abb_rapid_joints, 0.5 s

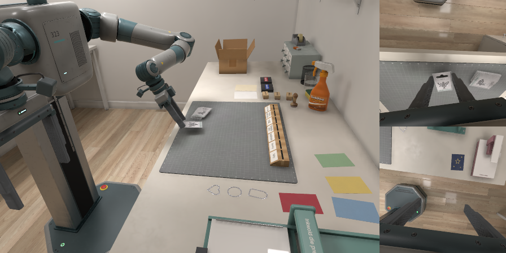R joints 13 111 -20 128 -77 73 -149, 366 -507 242, 0 0 -100, 0 -100 0, 128. L joints 71 27 -99 130 42 -100 -63, 496 95 54, 43 10 -90, -22 98 0, 53. Torso joints 692. Base. Camera 773 -828 564, -22 84 -49, 97 22 -7
T_ROB_R: MoveAbsJ [12.8,111.0,-19.6,128.5,-77.1,73.0,-149.4], vmax, fine, tool0;
T_ROB_R: g_MoveTo 128.0;
T_ROB_L: MoveAbsJ [71.1,26.5,-99.4,130.4,42.0,-100.3,-63.3], vmax, fine, tool0;
T_ROB_L: g_MoveTo 52.7;
Set_torso [691.9];
Set_base [0.0,0.0,0.0];

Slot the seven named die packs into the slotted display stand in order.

T_ROB_R: MoveAbsJ [12.9,111.0,-19.6,128.6,-77.0,72.9,-149.3], vmax, fine, tool0;
T_ROB_L: MoveAbsJ [75.3,16.9,-83.9,97.1,70.8,-99.1,-47.5], vmax, fine, tool0;
T_ROB_L: g_MoveTo 46.9;
Set_base [0.0,0.1,0.0];
